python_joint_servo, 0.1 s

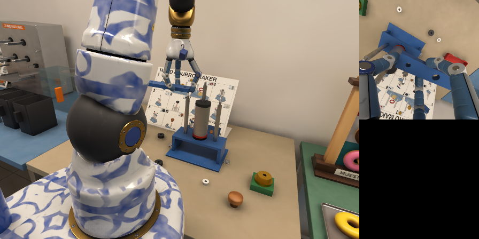R joints 13 14 26 106 -8 61 -73, 467 63 302, 0 -1 -100, 2 100 -1, 48, tips 0 -48 146, 20 11 146, -22 13 146. Torso joints 579. Base. Camera -162 -204 511, 83 34 -44, 40 -91 5
arm.servo_j([0.226, 0.249, 0.449, 1.850, -0.133, 1.070, -1.281])
arm.gripper.move(0.048)
arm.move_thumb(0.000, -0.048, 0.146)
arm.move_index(0.020, 0.011, 0.146)
arm.move_middle(-0.022, 0.013, 0.146)
torso.move(0.579)
base.move(0.000, 0.000, 0.000)

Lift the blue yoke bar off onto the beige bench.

arm.servo_j([0.146, 0.245, 0.477, 2.009, -0.143, 0.922, -1.150])
arm.gripper.move(0.033)
arm.move_thumb(0.000, -0.036, 0.145)
arm.move_index(-0.002, 0.005, 0.136)
arm.move_middle(0.000, 0.006, 0.136)
